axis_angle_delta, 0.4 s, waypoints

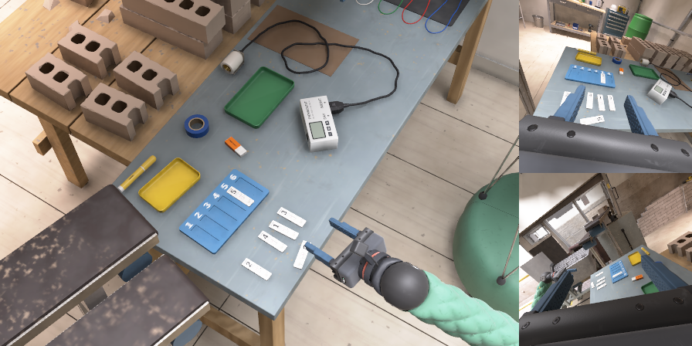R 671 -387 317, 86 51 -7, 47 -83 -30, 110. L 881 126 161, 40 -87 -29, -90 -44 5, 64. Camera 1200 737 1424, -17 -53 -83, -94 34 -3

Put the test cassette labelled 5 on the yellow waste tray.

right position: 0.0 0.0 0.0; rotation: -0.49 -0.73 0.47 0.1
left position: 4.7 -11.2 -4.0; rotation: 0.89 0.28 0.35 8.6; gripper: 4.9
